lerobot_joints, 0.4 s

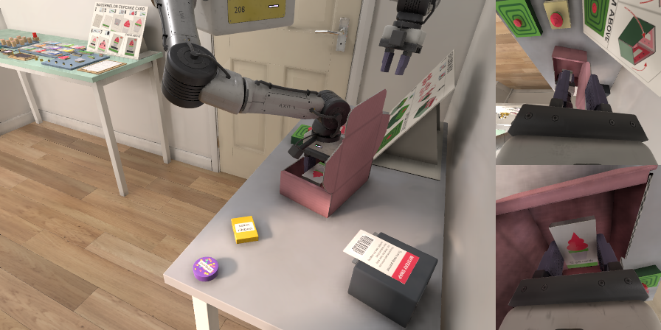R joints 64 24 -95 91 65 -76 -33, 485 -74 864, 0 0 -100, -97 -24 0, 55. L joints 70 55 -75 122 83 -80 -11, 446 198 1075, 6 -25 -97, 97 24 0, 29. Torso joints 512. Base. Camera 985 -632 1352, -70 46 -54, 55 83 0
{"right_j1.pos": 63.9, "right_j2.pos": 24.1, "right_j3.pos": -95.0, "right_j4.pos": 90.7, "right_j5.pos": 65.4, "right_j6.pos": -75.6, "right_j7.pos": -33.2, "right_grip.pos": 58, "left_j1.pos": 70.5, "left_j2.pos": 54.7, "left_j3.pos": -74.5, "left_j4.pos": 121.7, "left_j5.pos": 83.1, "left_j6.pos": -80.5, "left_j7.pos": -11.2, "left_grip.pos": 31, "t1.pos": 511.8, "forward.pos": 0.0, "left.pos": 0.0, "turn_left.pos": 0.0}

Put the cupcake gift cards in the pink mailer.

{"right_j1.pos": 60.3, "right_j2.pos": 22.3, "right_j3.pos": -96.0, "right_j4.pos": 85.0, "right_j5.pos": 63.0, "right_j6.pos": -71.7, "right_j7.pos": -35.4, "right_grip.pos": 71, "left_j1.pos": 70.5, "left_j2.pos": 54.7, "left_j3.pos": -74.5, "left_j4.pos": 121.7, "left_j5.pos": 83.1, "left_j6.pos": -80.5, "left_j7.pos": -11.2, "left_grip.pos": 31, "t1.pos": 511.9, "forward.pos": -0.1, "left.pos": -0.2, "turn_left.pos": 0.0}
